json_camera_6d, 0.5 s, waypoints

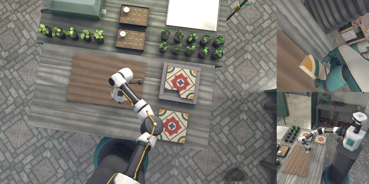R -124 33 1131, -27 9 96, -11 99 -12, 23, tips 15 20 124, 16 71 125, 6 45 62, -10 43 56, -22 41 51. Base. Camera 2042, 0 -10 -99
{"arm": {"position": [-0.124, 0.033, 1.131], "rotation": [0.957, 0.138, 0.254, -0.110, 0.986, -0.122], "gripper": 0.023, "thumb": [0.015, 0.020, 0.124], "index": [0.016, 0.071, 0.125], "middle": [0.006, 0.045, 0.062], "ring": [-0.010, 0.043, 0.056], "little": [-0.022, 0.041, 0.051]}, "base": [0.000, 0.000, 0.000]}

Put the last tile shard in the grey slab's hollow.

{"arm": {"position": [-0.123, 0.032, 1.131], "rotation": [0.957, 0.138, 0.255, -0.110, 0.986, -0.122], "gripper": 0.007, "thumb": [0.016, 0.040, 0.120], "index": [0.017, 0.053, 0.121], "middle": [0.006, 0.045, 0.062], "ring": [-0.011, 0.044, 0.055], "little": [-0.021, 0.041, 0.051]}, "base": [0.003, 0.001, -0.284]}
